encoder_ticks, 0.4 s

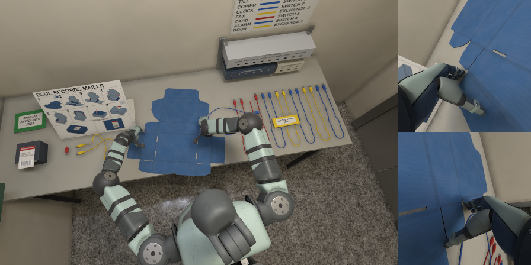R joints 100 10 39 85 42 20 -22, 562 -150 869, -8 -23 -97, 99 6 -10, 81, tips 13 -10 103, 18 89 104, 3 90 105, -11 90 102. L joints 91 26 45 59 18 -12 -67, 635 219 868, -9 4 -99, -88 46 10, 81, tips 13 10 103, 18 -89 104, 3 -90 105, -11 -90 102. Torso joints 821. Base. Camera 117 47 2084, 33 -12 -94, -34 -94 0
3183,2165,2488,3019,2529,2281,1799,81,13,-10,103,18,89,104,3,90,105,-11,90,102,3080,2344,2555,2721,2256,1911,1285,81,13,10,103,18,-89,104,3,-90,105,-11,-90,102,821,0,0,2048

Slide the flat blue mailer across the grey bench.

3175,2147,2489,3011,2525,2283,1795,81,13,-10,103,18,89,104,3,90,105,-11,90,102,3093,2381,2551,2789,2253,1956,1294,81,13,10,103,18,-89,104,3,-90,105,-11,-90,102,821,0,0,2048
